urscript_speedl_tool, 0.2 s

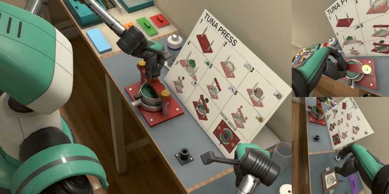R 225 871 532, 0 100 -1, 22 1 98, 34, tips 15 22 124, 23 71 126, 6 71 125, -10 40 66, -21 39 60. L 17 888 933, 0 100 1, -49 1 -87, 41, tips 15 -18 125, 24 -74 126, 6 -74 126, -10 -40 66, -21 -39 60. Base. Camera 1041, -1 74 68, 100 1 0

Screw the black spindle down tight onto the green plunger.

speedl(in_tool([0.000, 0.000, 0.000, 0.00, 0.00, 0.00]), a=5) # right
rq_move(165) # right
set_thumb([0.000, 0.000, 0.000]) # right
set_index([0.000, 0.000, 0.000]) # right
set_middle([0.000, 0.000, 0.000]) # right
set_ring([0.000, 0.000, 0.000]) # right
set_little([0.000, 0.000, 0.000]) # right
speedl(in_tool([-0.001, 0.001, -0.001, -0.02, 0.01, 0.69]), a=5) # left
rq_move(189) # left
set_thumb([0.008, -0.092, -0.027]) # left
set_index([-0.005, 0.038, -0.007]) # left
set_middle([0.000, 0.032, -0.017]) # left
set_ring([0.000, -0.003, -0.012]) # left
set_little([0.001, -0.003, -0.013]) # left
set_base([0.000, 0.000, 0.00])
